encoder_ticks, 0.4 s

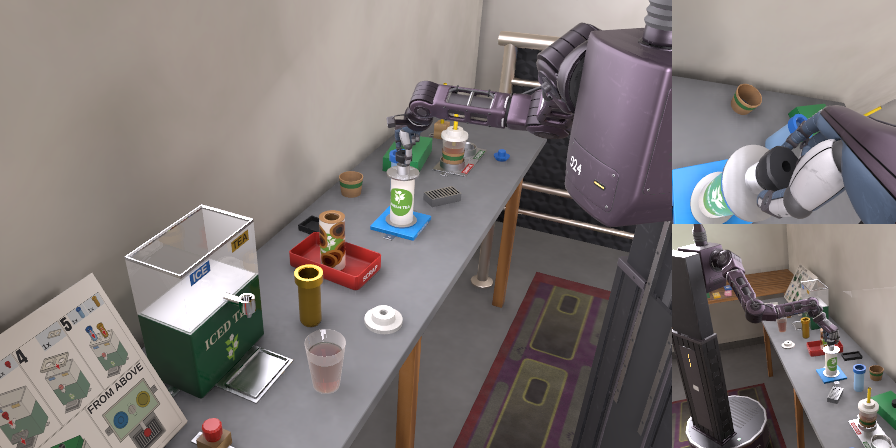R joints -36 45 48 88 24 -70 58, 188 -659 194, 0 0 -100, 6 -100 0, 27, tips 12 12 104, 13 67 105, 5 36 58, -8 34 51, -18 34 46. Torso joints 763. Base. Camera 587 699 845, -14 -85 -51, -98 18 -2
1638,2563,2600,3048,2321,1254,2713,27,12,12,104,13,67,105,5,36,58,-8,34,51,-18,34,46,763,0,0,2048

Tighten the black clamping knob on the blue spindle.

1585,2507,2644,3152,2313,1218,2721,28,12,11,104,13,66,105,5,36,62,-8,34,56,-17,32,50,763,0,0,2048
